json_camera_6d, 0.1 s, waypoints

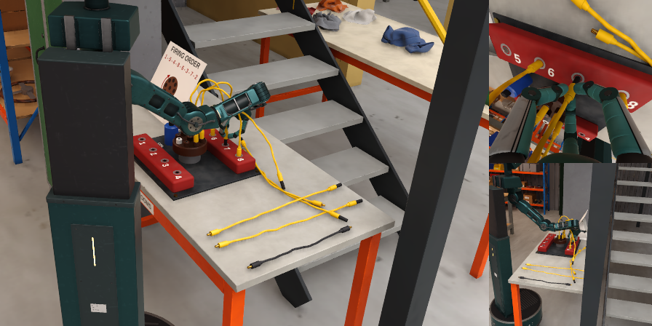R -66 -109 2171, -41 74 53, 27 66 -70, 11, tips 0 -13 151, 13 7 151, -12 7 151. Base. Camera 1952, 6 -87 -50
{"arm": {"position": [-0.066, -0.109, 2.171], "rotation": [0.870, 0.143, 0.473, 0.274, 0.657, -0.702], "gripper": 0.011, "thumb": [0.000, -0.013, 0.151], "index": [0.013, 0.007, 0.151], "middle": [-0.012, 0.007, 0.151]}, "base": [0.000, 0.000, 0.000]}

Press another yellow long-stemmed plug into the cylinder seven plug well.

{"arm": {"position": [-0.066, -0.107, 2.172], "rotation": [0.869, 0.142, 0.473, 0.274, 0.658, -0.701], "gripper": 0.000, "thumb": [0.000, 0.004, 0.141], "index": [-0.008, -0.005, 0.137], "middle": [0.009, -0.007, 0.137]}, "base": [0.000, 0.000, 0.000]}
